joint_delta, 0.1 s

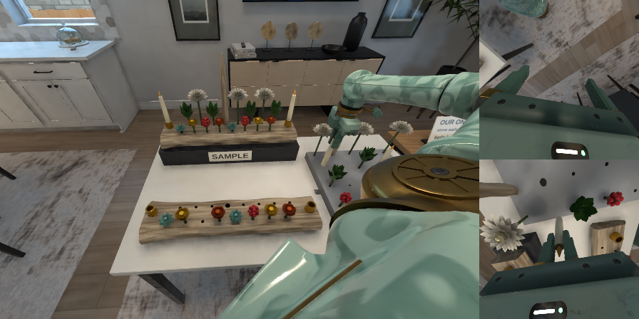R joints 72 105 -86 87 121 -86 -43, 256 -667 174, 0 -1 -100, -77 64 -1, 16. L joints 137 90 -118 122 144 -129 80, 326 424 309, 0 0 -100, 0 100 0, 110. Torso joints 396. Base. Head -43 44. Camera 106 -56 604, 52 -49 -70, -68 -73 0

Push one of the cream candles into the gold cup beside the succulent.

R481488538598481485619496 L500500500500500501499500 B500500500 E500500
